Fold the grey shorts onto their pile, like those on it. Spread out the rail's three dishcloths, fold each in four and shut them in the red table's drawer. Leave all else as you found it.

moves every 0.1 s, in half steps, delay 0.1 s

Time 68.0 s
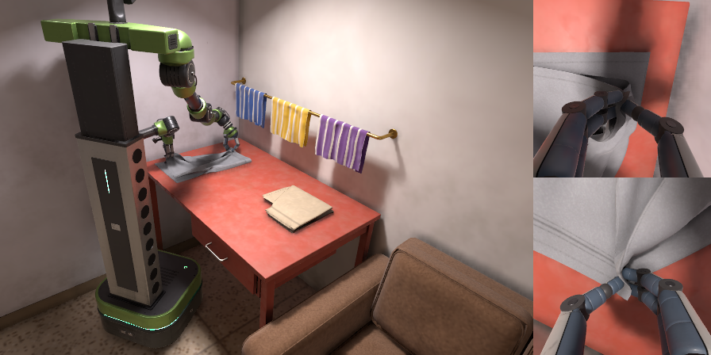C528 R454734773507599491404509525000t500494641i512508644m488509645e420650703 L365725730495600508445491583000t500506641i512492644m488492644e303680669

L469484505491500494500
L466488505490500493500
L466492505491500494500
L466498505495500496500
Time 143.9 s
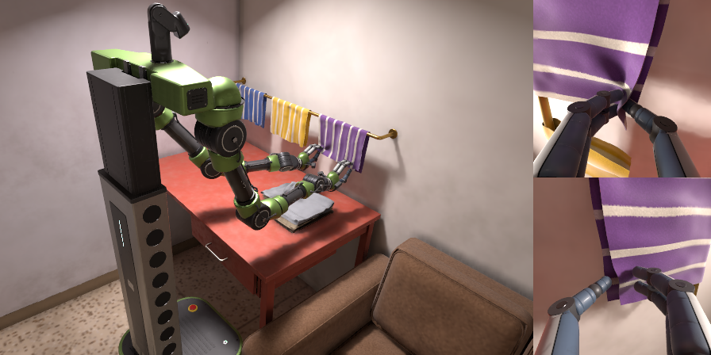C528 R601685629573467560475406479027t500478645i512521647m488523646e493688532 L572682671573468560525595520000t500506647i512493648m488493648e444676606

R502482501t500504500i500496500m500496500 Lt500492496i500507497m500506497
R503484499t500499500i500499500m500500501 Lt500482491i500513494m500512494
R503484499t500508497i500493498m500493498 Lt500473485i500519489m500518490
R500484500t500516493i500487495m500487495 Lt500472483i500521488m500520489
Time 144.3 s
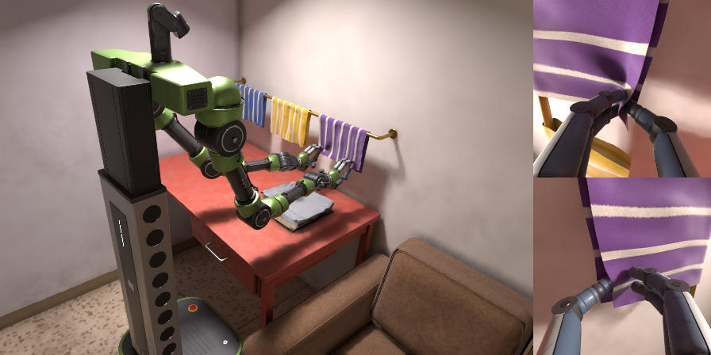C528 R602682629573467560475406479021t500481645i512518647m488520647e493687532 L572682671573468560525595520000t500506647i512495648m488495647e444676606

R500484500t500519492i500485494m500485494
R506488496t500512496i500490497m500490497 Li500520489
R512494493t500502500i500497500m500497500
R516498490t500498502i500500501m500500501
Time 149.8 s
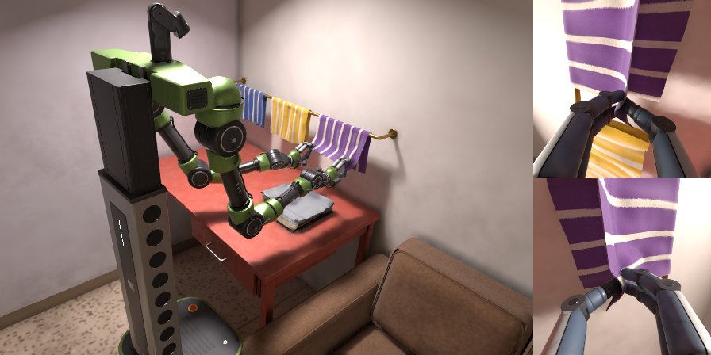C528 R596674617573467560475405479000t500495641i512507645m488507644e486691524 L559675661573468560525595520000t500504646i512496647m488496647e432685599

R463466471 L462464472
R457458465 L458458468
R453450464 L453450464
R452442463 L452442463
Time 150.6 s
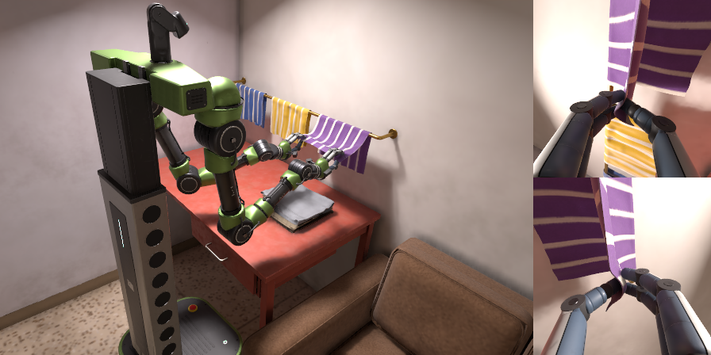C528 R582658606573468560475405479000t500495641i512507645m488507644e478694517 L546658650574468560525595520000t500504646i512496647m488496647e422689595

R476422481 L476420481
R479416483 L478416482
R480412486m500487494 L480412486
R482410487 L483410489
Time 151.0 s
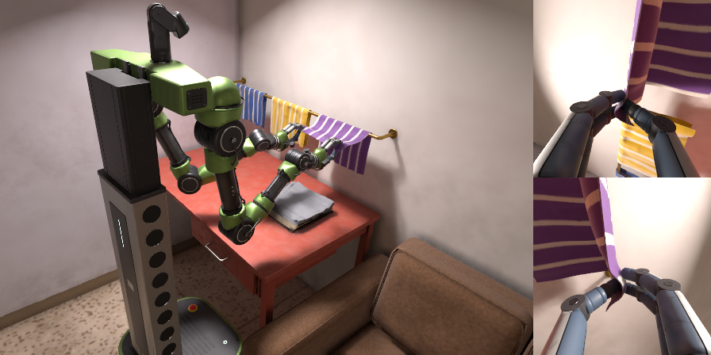C528 R578644603573467560475405479000t500495641i512507645m488507644e479694517 L542645647574468560525595520000t500504646i512496647m488496647e423689594

R487410491 L487410491
R490412493 L489412495
R495412497 L493412496
R496412498 L496414498
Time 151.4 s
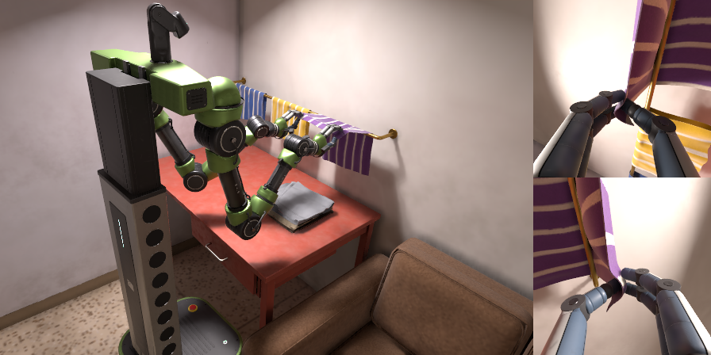C528 R577629601573467560475405479000t500495641i512507645m488507644e485692523 L540629646574468560525595520000t500504646i512496647m488496647e429686595

R498412499 L498412499
R498414499 L497414501
R500418500 L499418502
R500426500 L498426504
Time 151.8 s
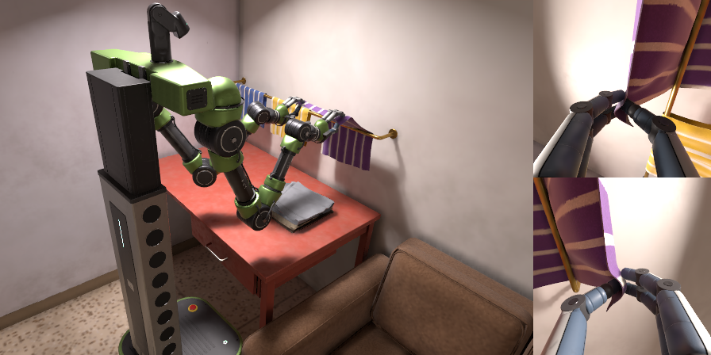C528 R577614601573467560475405479000t500495641i512507645m488507644e494688531 L540614646574468560525595520000t500504646i512496647m488496646e438681597

R500436500 L501436503
R499448502 L499446502
R499460502 L499460502
R499472502 L497472501
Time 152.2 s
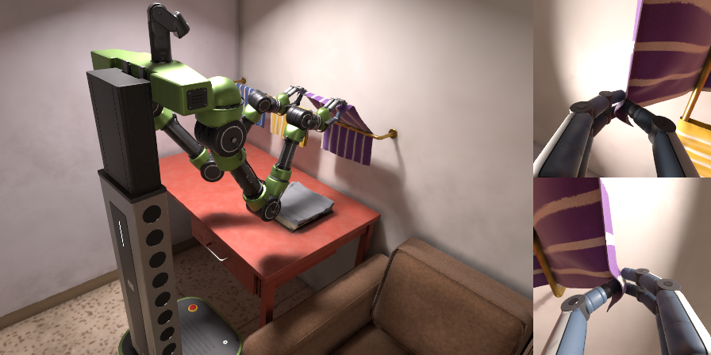C528 R577604602573467560475405479000t500495641i512507645m488507644e502682538 L541603646573468560525595520000t500504646i512496647m488496646e446676599

R500484500 L497484501
R498492499
hold
hold
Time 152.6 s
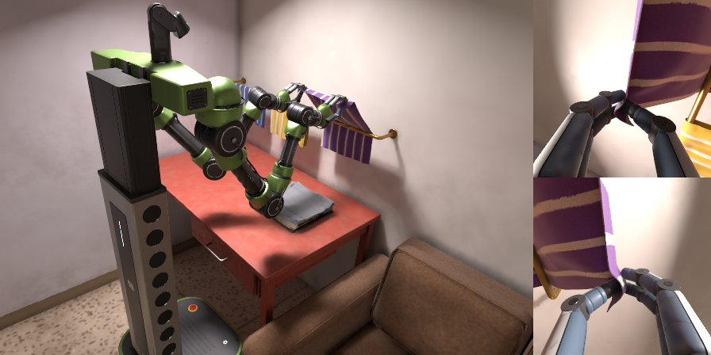C528 R578601602573467560475406479000t500495641i512507645m488507644e505680540 L541601646573468560525595520000t500504646i512496647m488496646e449674599

hold
hold
hold
hold
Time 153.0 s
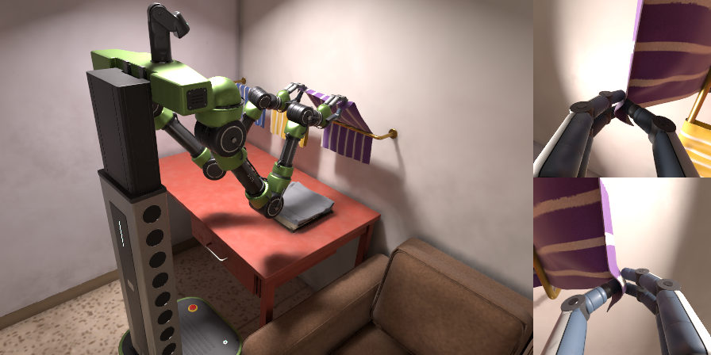C528 R578601602573467560475406479000t500495641i512507645m488507644e505680540 L541601646573468560525595520000t500504646i512496647m488496646e449674599

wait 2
R496490498 L496492500
R496478498e501480503 L496480500e502480501
R496462498e500464500 L497462501e501462503
R497448501e500450500 L496446500e502448501
R496436500e506442505 L496436500e507440504
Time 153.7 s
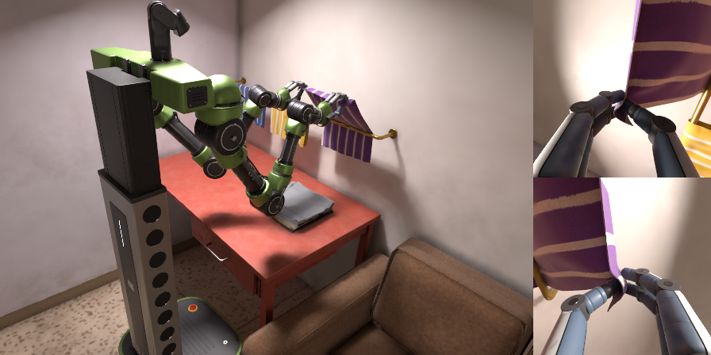C528 R578598602573467560475406479000t500495641i512507645m488507644e505677541 L541598646573468560525595520000t500504646i512496647m488496646e449671599

R496434500e507440508 L496436500e507440504
R496440498e504444504 L497442501e505444503
R498448499e502448501 L497448501e501448503
R498450499e500450500 L496450500e501450503
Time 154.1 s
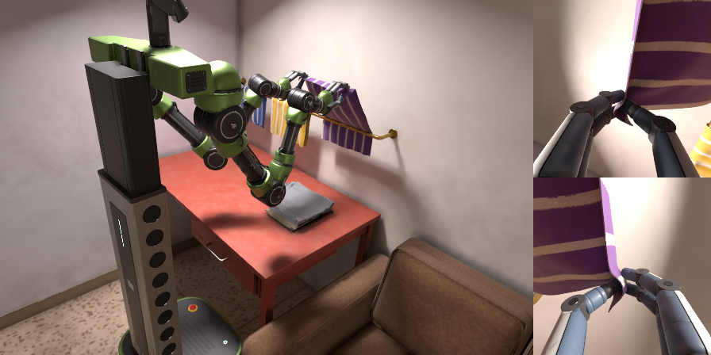C528 R577587602573467560475406479000t500495641i512507645m488507644e506667542 L541587646573468560525595520000t500504646i512496647m488496646e450661599

R496450498e500450500 L496450500e499450502
R496448498e500450500 L496448500e499450502
R496448498e500450500 L496450500e499450502
R496450498e500450500 L496450500e499450502
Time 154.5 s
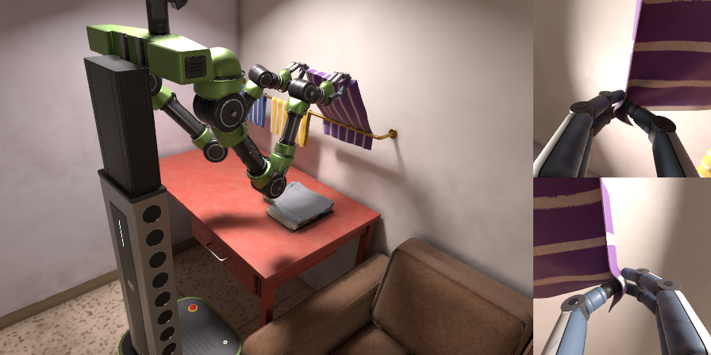C528 R578578602573467560475406479000t500495641i512507645m488507644e506658541 L541578646573468560525595520000t500504646i512496647m488496646e450652600

R498452499e498452499 L496452500e499452502
R496458498e494456495 L496458500e496454500
R496470500e492466494 L496470500e493466501
L496486500
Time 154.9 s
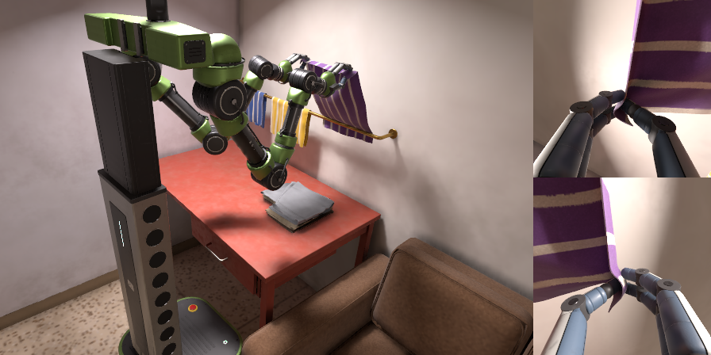C528 R578569602573467560475406479000t500495641i512507645m488507644e505648541 L541569646573468560525595520000t500504646i512496647m488496646e449642599

hold
R498498499
hold
hold
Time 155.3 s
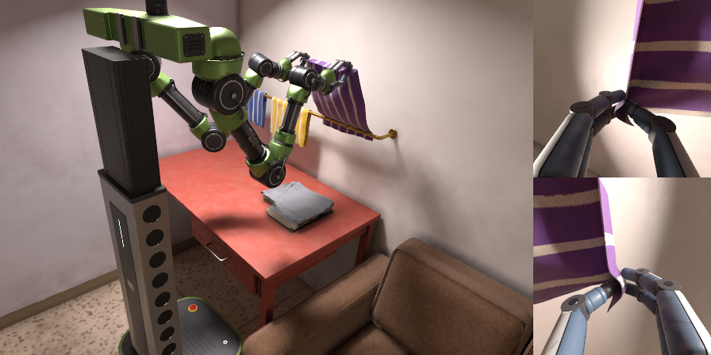C528 R578569602573467560475406479000t500495641i512507645m488507644e505648540 L541569646573468560525595520000t500504646i512496647m488496646e449641599

hold
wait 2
R497488501 L496490500
R497478501 L497480501
R499466502 L498466504
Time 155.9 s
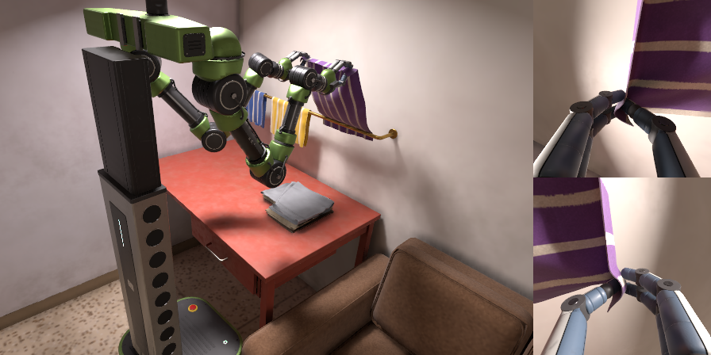C528 R578568602573467560475406479000t500495641i512507645m488507644e505648541 L541568646573468560525595520000t500504646i512496647m488496646e449641599

R501456503 L500456504
R501444503 L500444504
R502436501 L500436504
R500430500 L498430504
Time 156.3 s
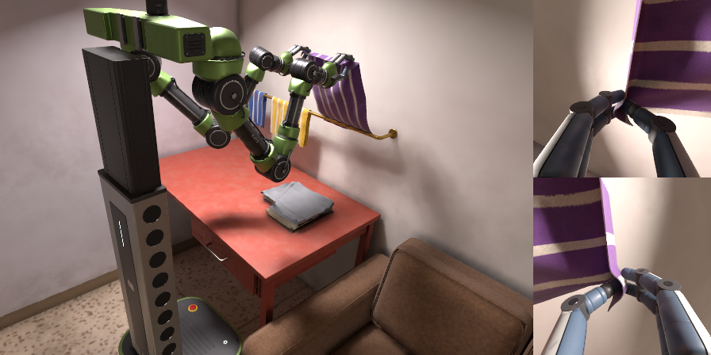C528 R578560603573467560475406479000t500495641i512507645m488507644e512641547 L542560647573468560525595520000t500504646i512496647m488496646e456635601

R500430500498502499500 L496430503500498500500
R497438501 L497438501
R495450497 L494450499
R484466488 L483466489
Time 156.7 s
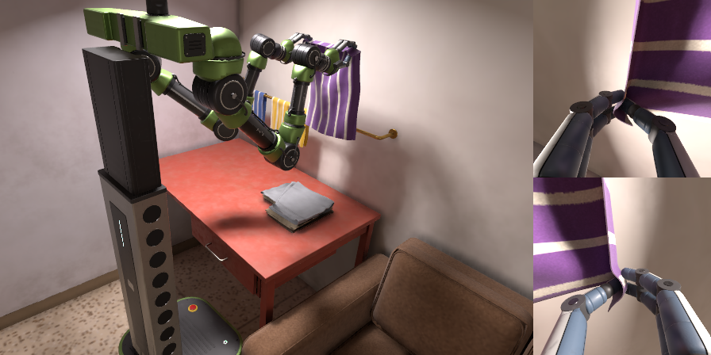C528 R579549603573467560475405479000t500495641i512507645m488507644e518633553 L543549647573468560525595520000t500504646i512496647m488496646e463627602

R472478480 L469480480
R468490475 L465492476500500500500
R470500479499500502500 L469502480499500502500
R480518486496500503500 L479518488496500503500
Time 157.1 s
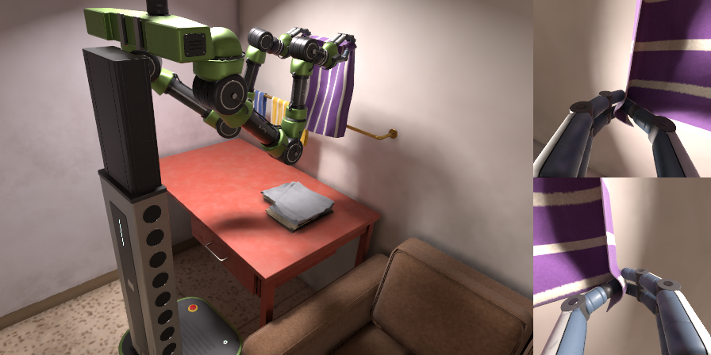C528 R576545600573467560475405480000t500495641i512507645m488507644e519631554 L539545645573468560525595520000t500504646i512496647m488496646e463627601

R490534493496500504500 L489534495496500504500
R496554498496500504500 L496554500
R500568500496500504500 L498568504497500505500
R498580499496500504500 L496580503496500504500
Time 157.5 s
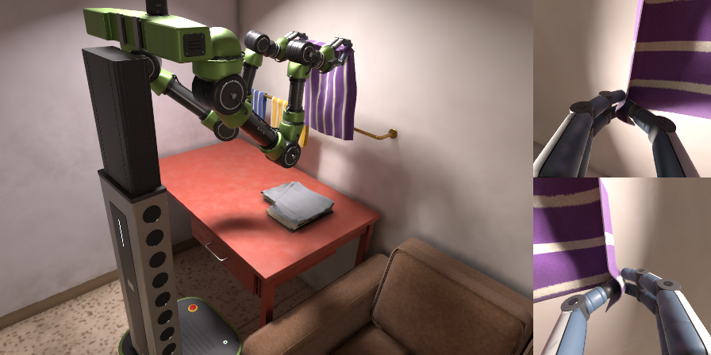C528 R574551599574470561477404482000t500495641i512507645m488507644e517635552 L537551643574471561523596518000t500504646i512496647m488496646e461630600

R496584498496500504500 L496584500496500504500
R496588498497500505500 L496588500496498504500
R497588501497500505500 L496588503
R499586502496500504500 L496586503496500504500
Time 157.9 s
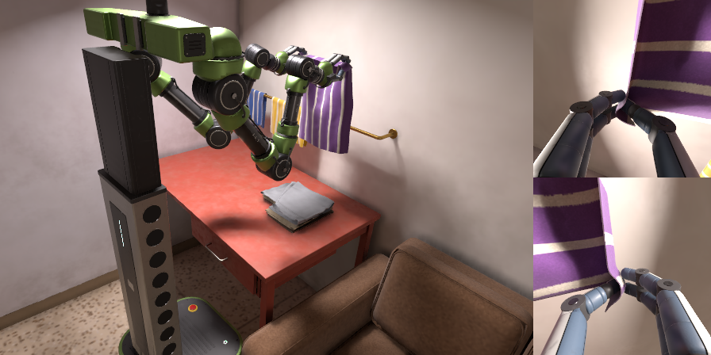C528 R574565599575474561480403484000t500495641i512507645m488507644e509644544 L538565643575475561520597516000t500504646i512496647m488496647e453639598

R499582502496500504500 L496580503496500504500
R499576502495500506500 L498574504495500506500
R499572502494500508500 L498572504494500508500
R500570500494500508500 L498568504494500508500
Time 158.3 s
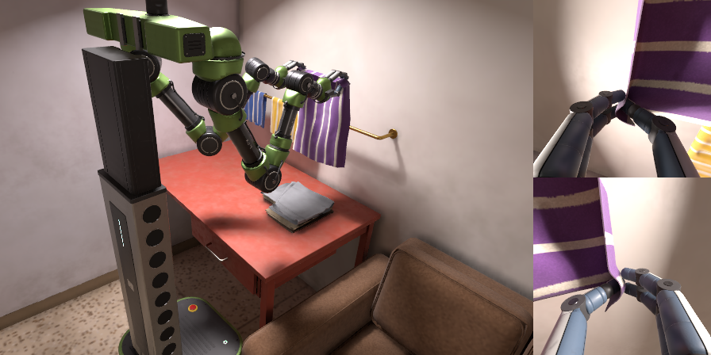C528 R574580599575478562483402486000t500495641i512507645m488507644e500652536 L538580644575478562517598513000t500504646i512496647m488496647e444645597

R502570501494500508500 L500568504494500508500
R502568501494500508500 L500568504494500508500
R503568504492500507500 L502570505494500508500
R503568504493500505500 L502570505494500508500
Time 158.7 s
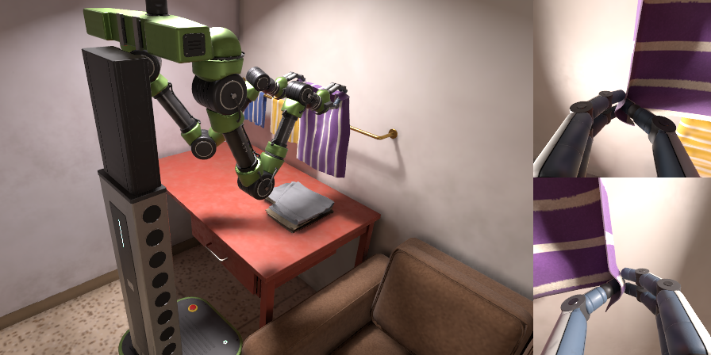C528 R575593600576484563488401490000t500495641i512507645m488507644e494655531 L539593644576485563512599510000t500504646i512496647m488496647e438649596

R503570504494500508500 L502568505495500506500
R503568504494500508500 L502568505495500506500
R503566504494502508500 L502564505495500506500
R503560504495502506500 L502560505494500508500
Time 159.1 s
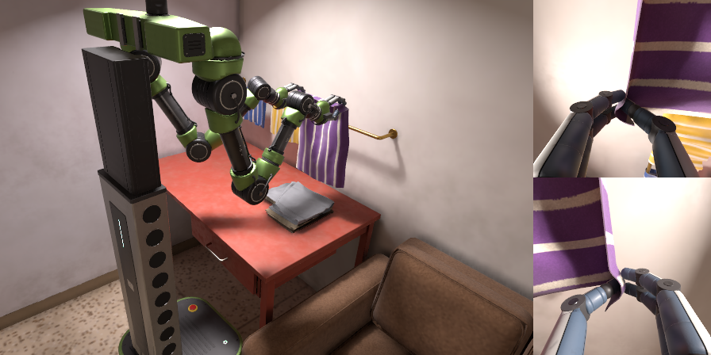C528 R576605601577490563492400494000t500495641i512507645m488507644e489658527 L540605645577490563508599506000t500504646i512496647m488496647e433652596

R503552504496500504500 L502552505495500506500
R503544504496500504500 L503544504496500504500
R502536501 L501536503496500503500
R502526501496500503500 L499526502498500504500
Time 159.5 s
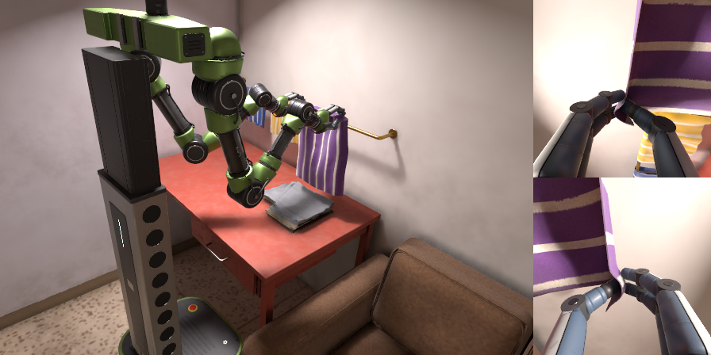C528 R577615601577495563496400497000t500495641i512507645m488507644e486659524 L541615646577495563504600503000t500503646i512496647m488496647e430653596

R500518500 L498518504
R498510499499500502500 L497508501499500502500
L497502501
hold
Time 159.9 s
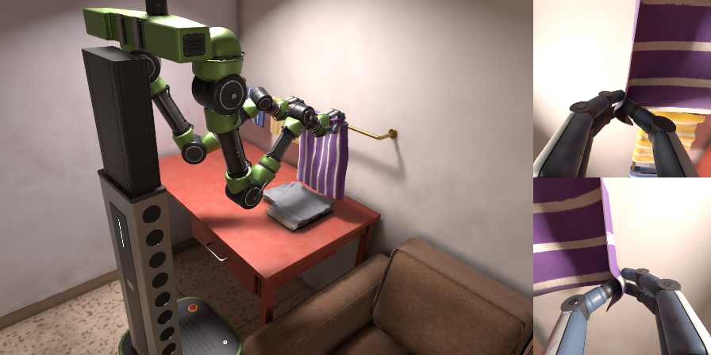C528 R577619602577497563497400498000t500495641i512507645m488507644e485659523 L541619646577497563502600502000t500503646i512496647m488496647e429654595

hold
hold
hold
hold
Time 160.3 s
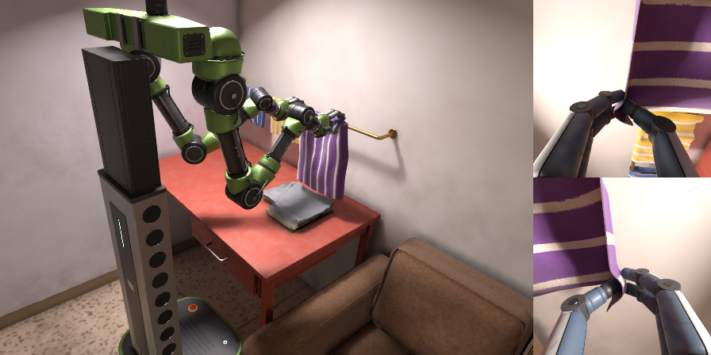C528 R577619602577497563497400498000t500495641i512507645m488507644e485660523 L541619646577497563502600502000t500503646i512496647m488496647e429654595

hold
hold
hold
B500504500
B499511500
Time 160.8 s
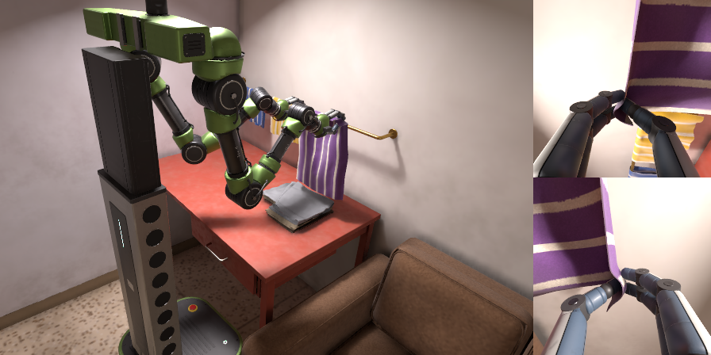C528 R577619602577497563497400498000t500495641i512507645m488507644e485659523 L541619646577497563502600502000t500503646i512496647m488496647e429654595

B498520499
B497530498
B497539498
B497546498
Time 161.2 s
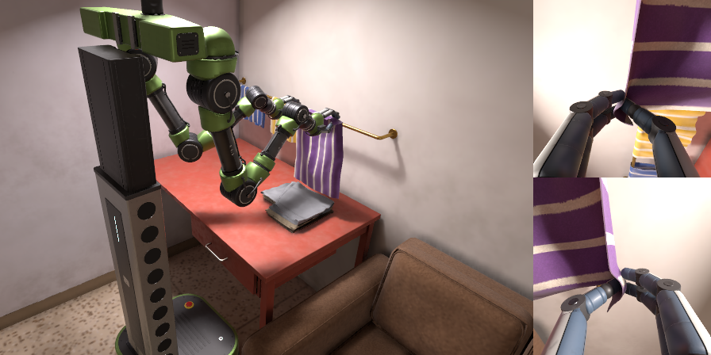C528 R571619607578497563498400498000t500495641i512507645m488507644e479660528 L535619652578497563502600502000t500503646i512496647m488496647e423654601

B496553498
B495559497
B495564497
B495567497
